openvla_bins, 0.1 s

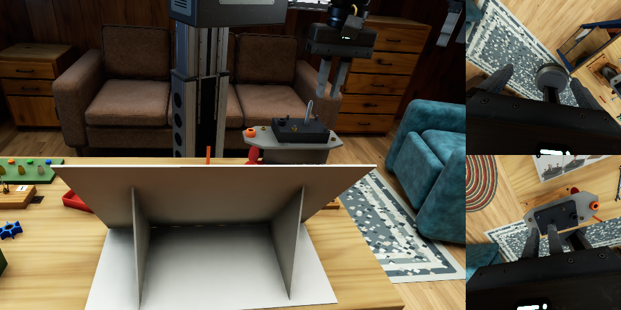R 189 -127 602, -8 84 53, -100 -5 -6, 17. L 553 -291 759, -8 84 54, -79 27 -55, 110. Base. Camera 484, 8 -84 -54

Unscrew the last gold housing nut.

124 128 127 125 161 149 40 128 128 128 128 128 128 255 128 128 128
